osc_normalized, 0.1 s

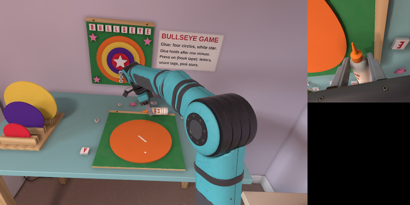R 641 368 62, 9 -42 -91, 94 34 -6, 36. Camera -145 188 600, 84 18 -52, 25 -96 8

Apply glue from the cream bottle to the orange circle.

[0.003, 0.001, -0.040, 0.000, 0.000, 0.000, 0.53]
